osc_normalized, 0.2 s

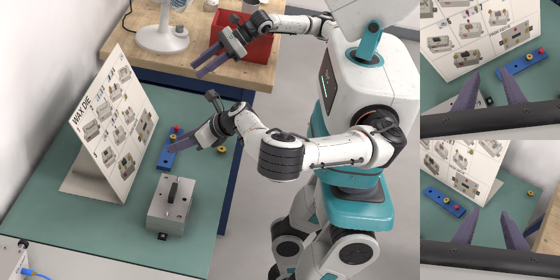R 486 -314 176, 72 26 -64, 34 -94 0, 48. L 521 42 145, 61 -33 -72, -48 -88 -1, 45. Base. Camera 513 1241 1150, -5 -77 -63, -99 -3 13

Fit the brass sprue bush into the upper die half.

[0.000, 0.000, 0.000, 0.000, 0.000, 0.000, 0.26, 0.005, -0.268, -0.022, -0.014, -0.017, -0.191, 0.35, 0.000, 0.000, 0.000]
